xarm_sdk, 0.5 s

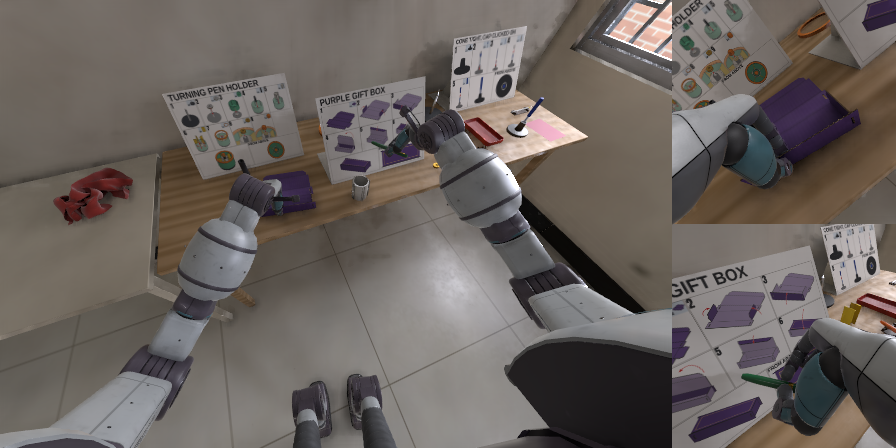R 787 -302 133, 30 47 -83, 77 -63 -8, 1, tips 24 40 134, 27 67 136, 9 56 79. L 664 114 25, 0 0 -100, -100 -3 0, 0, tips 21 -49 152, 26 -65 154, 6 -65 154. Base. Camera 173 -12 669, 53 -8 -85, -16 -99 0
right.set_servo_cartesian([787.1, -302.3, 133.2, -174.3, -33.4, 47.5])
right.set_gripper_position(9)
right.move_thumb(24.2, 39.7, 133.5)
right.move_index(27.4, 66.9, 136.0)
right.move_middle(8.7, 55.7, 78.8)
left.set_servo_cartesian([663.5, 113.7, 25.3, 179.9, -0.3, -88.5])
left.set_gripper_position(0)
left.move_thumb(20.8, -49.0, 152.0)
left.move_index(26.3, -64.7, 153.8)
left.move_middle(6.4, -64.8, 154.5)
base.move(0.0, 0.0, 0.0)

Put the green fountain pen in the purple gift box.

right.set_servo_cartesian([776.1, -181.7, 134.0, -175.9, -33.6, 62.7])
right.set_gripper_position(0)
right.move_thumb(24.6, 46.6, 130.5)
right.move_index(28.4, 59.8, 132.0)
right.move_middle(8.7, 55.8, 78.7)
left.set_servo_cartesian([663.8, 114.7, 21.3, 180.0, -0.3, -88.4])
left.move_thumb(23.1, -81.0, 137.0)
left.move_index(28.6, -43.7, 143.9)
left.move_middle(6.8, -52.5, 148.2)
base.move(0.2, -0.1, 0.0)
